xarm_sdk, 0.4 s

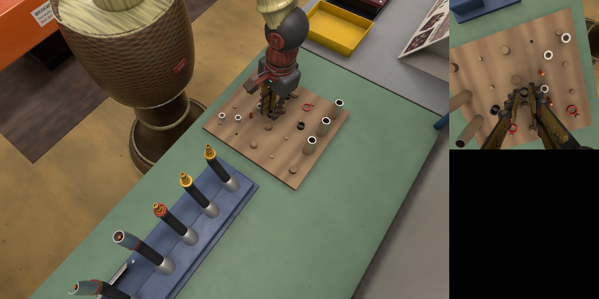R 543 -6 42, 0 0 -100, -95 31 0, 19. Camera 719 -423 711, -29 33 -90, 82 58 -5
arm.set_servo_cartesian([543.4, -5.6, 42.3, 179.9, -0.1, -108.2])
arm.set_gripper_position(120)

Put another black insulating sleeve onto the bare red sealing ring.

arm.set_servo_cartesian([539.6, -40.5, 136.0, 179.9, -0.1, -109.2])
arm.set_gripper_position(84)
